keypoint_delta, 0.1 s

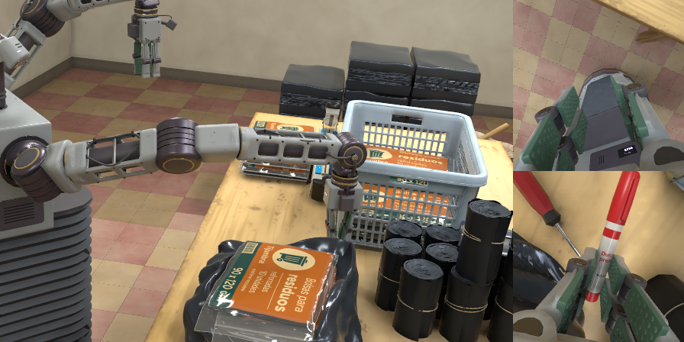R 267 812 1600, 1 100 0, 99 -1 13, 16. L -265 523 1977, 4 100 1, 52 -1 -85, 40. Camera 1713, 3 38 93, 100 -8 0

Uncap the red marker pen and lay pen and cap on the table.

R478467506515500501483501498 L512515486506498495509499507
